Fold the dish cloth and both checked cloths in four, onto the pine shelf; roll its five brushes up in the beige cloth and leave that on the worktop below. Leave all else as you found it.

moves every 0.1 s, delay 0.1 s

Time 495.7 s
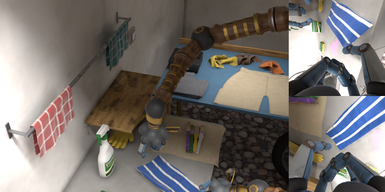C536 R507790544495598520428510432060t500463676i475500611m500542679r518500644e566686611 L548802485426557535564547560060t500537675i473500610m500458679r512500639e671720395

Le512504514
Le511504514
Le511504514
Le510504514
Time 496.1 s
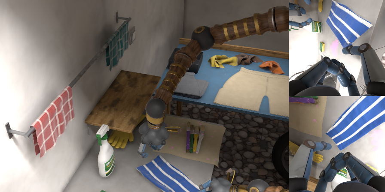C536 R507790544495598520428510432060t500463676i475500611m500542679r518500644e566686611 L549802485426557535564547560059t500537675i473500610m500458679r512500639e677721402

Le509504513
Le509503513
Le508503514
Le508503514
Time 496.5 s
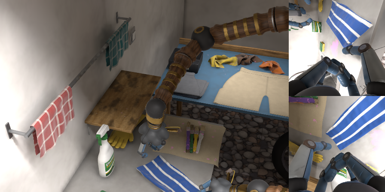C536 R507790544495598520428510432060t500463676i475500611m500542679r518500644e566686611 L548802485426557535564547560059t500537675i473500610m500458679r512500639e683723408

Le508504513
Le507504513
Le507503514
Le506503515
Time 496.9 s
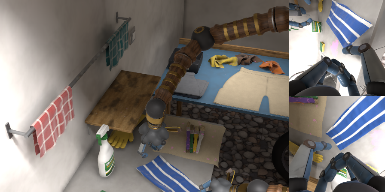C536 R507790544495598520428510432060t500463676i475500611m500542679r518500644e566686611 L549802485426557535564547560059t500537675i473500610m500458679r512500639e687724414

Le506503515
Le506504515
Le506504515
Le506503516
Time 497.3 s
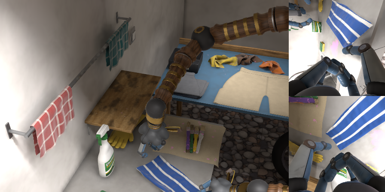C536 R507790544495598520428510432060t500463676i475500611m500542679r518500644e566686611 L548802485426557535564547560059t500537675i473500610m500458679r512500639e690725421

Le506503517
Le505503517
Le505503518
Le505503519
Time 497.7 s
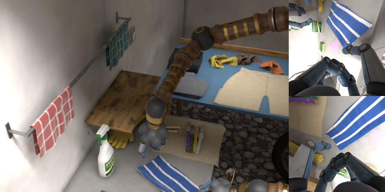C536 R507790544495598520428510432060t500463676i475500611m500542679r518500644e566686611 L548802485426557535564547560059t500537675i473500610m500458679r512500639e694726428

Le505504520
Le505504521
Le504503522
Le504503523
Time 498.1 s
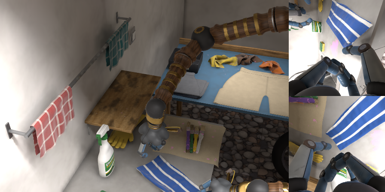C536 R507790544495598520428510432060t500463676i475500611m500542679r518500644e566686611 L549802485426557535564547560059t500537675i473500610m500458679r512500639e697727437

Le503503525
Le503503526
R503500502499502500500 L499499501499502499500
R507500503498504501500e503501508 L497498502498504499500
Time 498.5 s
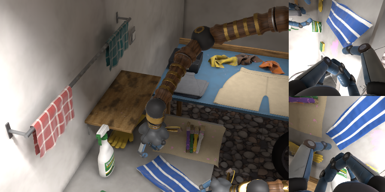C536 R507790544495598520428510432060t500463676i475500611m500542679r518500644e566686611 L548802485426557535564547560059t500537675i473500610m500458679r512500639e699727447

R509500503497506501500e504501511 L495497502498506499500
R510501504497508501500 L494497502498507498500
R511502505497508501500 L493497503497507498500
R511502505497509502500 L492497504497508498500e484511495
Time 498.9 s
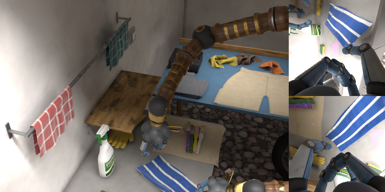C536 R510791545496598517423507437060t500463676i475500611m500542679r518500644e568687615 L547801486429559539569547554059t500537675i473500610m500458679r512500639e695730445

R512502505496510502500 L492497505497509497500e481512494
R513502505496510501500 L491497506496510497500
R513503505496511501500 L490497505496510497500
R513504504495512502500 L490497506496510497500
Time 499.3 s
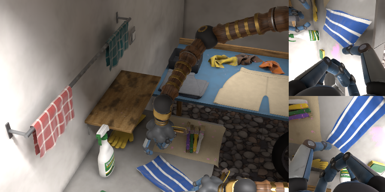C536 R515792547495599512413502450060t500463676i475500611m500542679r518500644e572691622 L542800488438564545578547541059t500537675i473500610m500458679r512500639e687735441

R513503503495512502500 L490497507495511497500
R514504503495513502500 L490498507495512497500
R514505503495513502500e515511514 L490498508495512497500
R513505503495513502500 L489498509495512497500
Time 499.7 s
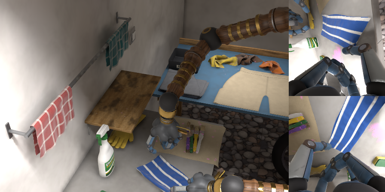C536 R520794548494600506405496468060t500463676i475500611m500542679r518500644e579696629 L538800491449570550586546523059t500537675i473500610m500458679r512500639e676740438

R513505502495514502500 L488499509495513496500
R513505501495515502500 L488499510495513496500
R512505500494515503500 L489498510495513496500
R511505500494514503500 L489498510495513496500
